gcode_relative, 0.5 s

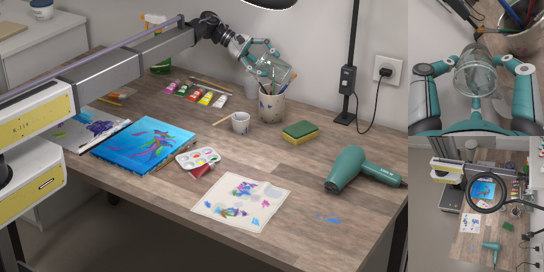R 327 937 128, 88 16 -45, -38 -31 -87, 68, tips 0 -43 146, 37 21 146, -35 21 146. Camera 1218 -641 982, -51 68 -53, 81 58 -3

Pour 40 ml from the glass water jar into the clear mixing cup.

G91 G1 X6.3 Y2.2 Z30.0 A1.8 B-7.5 C-0.2 S53.3
